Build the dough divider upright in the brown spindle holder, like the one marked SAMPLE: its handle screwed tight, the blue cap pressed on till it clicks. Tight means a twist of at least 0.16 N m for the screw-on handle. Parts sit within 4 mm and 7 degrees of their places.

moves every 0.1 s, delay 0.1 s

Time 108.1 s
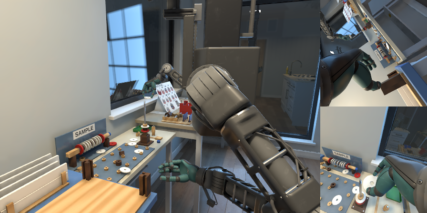C512 R481560606482591462409500541027t516518624i514575626m506545563r490543555e574562569 L504607438400503494506499400045t515483624i524423626m507423625r490460566e570573333

R489502482500500493500
R488503480500500492500
R489504481500500493500t501513498i501488499
R493506488500500495500t501516497i501486498
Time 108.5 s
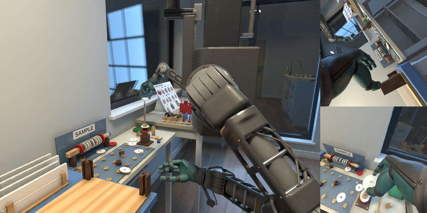C512 R477561599491592462409508541027t516518624i515575625m506545563r490543555e573559571 L504607438400503494506499400045t515483624i524423626m507423625r490460566e570573333

R497508495t501518496i501484497
R499510499500500500500t502520496i502482496
R500514499t502522495i502480495
R500522500t502524495i503479495
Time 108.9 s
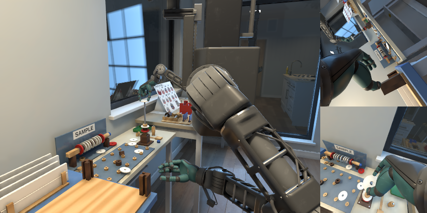C512 R476565597494592462410511541027t516518624i515574625m506545563r490543555e573559571 L504607438400503494506499400045t515483624i524423626m507423625r490460566e570573333

R500529500i502480495
R500536500t501517497i501487498
R500541500t501511498i500492499e509511490
R500544500
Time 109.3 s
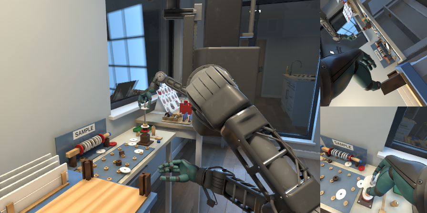C512 R476579597494592462410511541027t515518625i515574625m506545563r490543555e575563568 L504607438400503494506499400045t515483624i524423626m507423625r490460566e570573333

R500543500
R500540500
R500536500
R500526500
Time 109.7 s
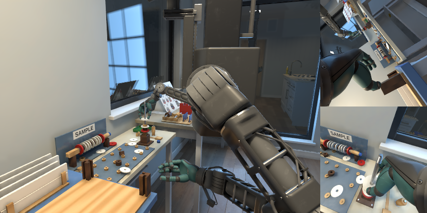C512 R476597597494592461410511541027t516518624i515575625m506545563r490543555e577568563 L504607438400503494506499400045t515483624i524423626m507423625r490460566e570573333

R500515500
R500506501
hold
hold
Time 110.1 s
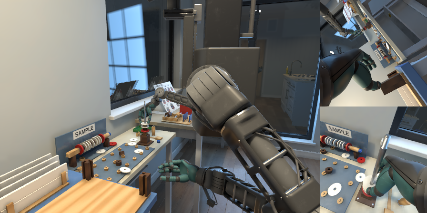C512 R476603597493592462410511541027t516518624i515575625m506545563r490543555e578570561 L504607438400503494506499400045t515483624i524423626m507423625r490460566e570573333

hold
Rt500506499i501495499
Rt501500500i500499500
Rt500498500i500502500
R501499501t500496500i500504500
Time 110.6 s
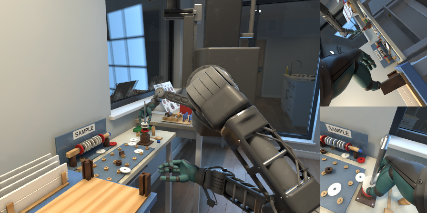C512 R476603597493592462410511541028t516517625i515576625m506545563r490543555e578570561 L504607438400503494506499400045t515483624i524423626m507423625r490460566e570573333

R503492506
R505483512
R505472518501502500500m500499505r500498505
R504465518501505499500m500498507r500497507
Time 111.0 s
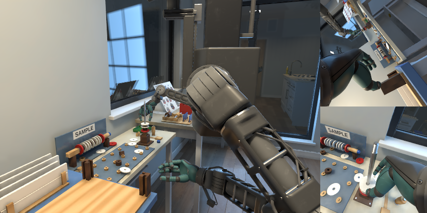C512 R477598600493592462410511542033t516514624i515579625m506545563r490543555e577569563 L504607438400503494506499400045t515483624i524423626m507423625r490460566e570573333

R497458504501508498500t499501500m500498508r500498508
R488457486501510497500m500500506r500499506e497485512
R479466472502511497500m500501504e495486511
R473480464502512497500r500500502e492488510
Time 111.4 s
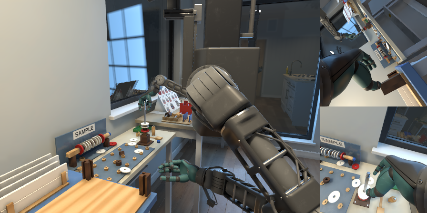C512 R475580600492593465416513553031t515515624i515579625m506543572r490540564e576563567 L504607438400503494506499400045t515483624i524423626m507423625r490460566e570573333

R470495460502514497500i500499500
R470506458502515497500m500500501
R470514459502514497500
R470517460502513498500
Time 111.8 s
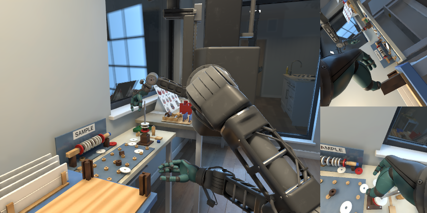C512 R461579583490595470429514569031t515515624i515579625m506544574r490540566e572558572 L504607438400503494506499400045t515483624i524423626m507423625r490460566e570573333

R471519462502512498500
R474519465501511498500
R476519468501510498500e465498504
R477520469501510498500e462523491
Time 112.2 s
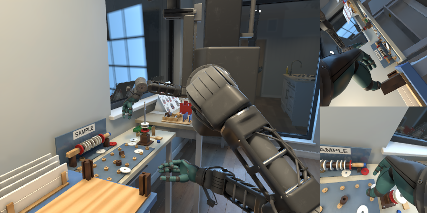C512 R449587568488596474443515581031t515515624i515578625m506544574r490540566e560551578 L504607438400503494506499400045t515483624i524423626m507423625r490460566e570573333

R475521466501510498500e459536481
R472522462501510498500
R471522461502511498500
R470522461502511497500
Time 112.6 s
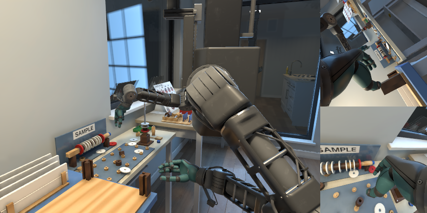C512 R437596553488597478457515589031t515515624i515578625m506544574r490540566e542563572 L504607438400503494506499400045t515483624i524423626m507423625r490460566e570573333

R470522461502511497500
R470522460502511498500
R471522460502511498500
R471522461502511498500
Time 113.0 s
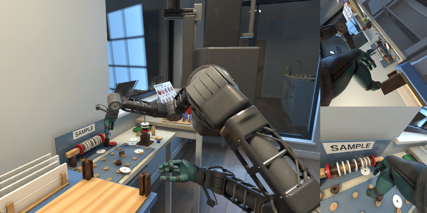C512 R423606536489598482473514595031t515515624i515578625m506544574r490540566e521574556 L504607438400503494506499400045t515483624i524423626m507423625r490460566e570573333

R470522461502511498500
R470522461502511498500e462500456
R471522461502511498500e463495454
R471521463502511498500e464491451
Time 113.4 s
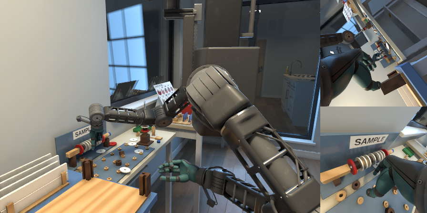C512 R410615520490599487489512599031t515515624i515578625m506544574r490540566e504577538 L504607438400503494506499400045t515483624i524423626m507423625r490460566e570573333

R473520465502510498500e468487452
R479516473502508498500
R487510483501506499500
R495505493
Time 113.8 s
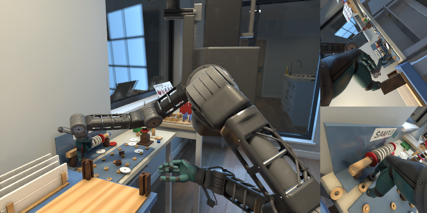C512 R400623507492599491503509600031t515515624i515578625m506544574r490540566e490572518 L504607438400502494506499400045t515483624i524423626m507423625r490460566e570573333

hold
hold
R500500500
R499504499
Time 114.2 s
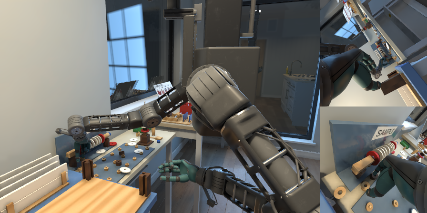C512 R399623506492599491505509599031t515515624i515578625m506544574r490540566e488570515 L504607438400503494506499400045t515483624i524423626m507423625r490460566e570573333

R497513499
R496521499499500500500
R497523498
R499520498
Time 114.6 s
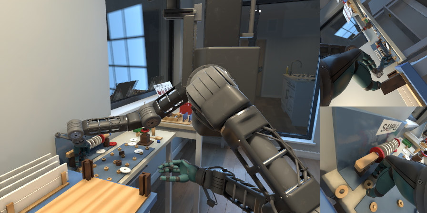C512 R398630505492599490505510599031t515515624i515578625m506544574r490540566e487570513 L504607438400503494506499400045t515483624i524423626m507423625r490460566e570573333

R501515498500500501500
R502510499
hold
hold
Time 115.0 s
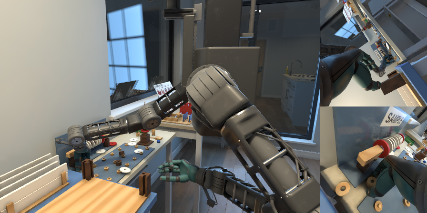C512 R398635505491599490505510599031t515515624i515578625m506544574r490540566e488571511 L504607438400503494506499400045t515483624i524423626m507423625r490460566e570573333

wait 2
Rt500505500i500495500
hold
Rt500505500i500495500
Rt500504500i500495500
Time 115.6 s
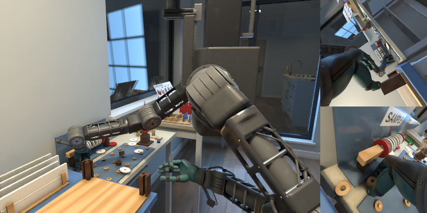C512 R398635505491599490505510599026t515518624i515575625m506544574r490540566e488571511 L504607438400503494506499400045t515483624i524423626m507423625r490460566e570573333

Rt500504500i500495500
Rt500504500i500495500
Rt500504500i500495500
Rt500505500i500495500
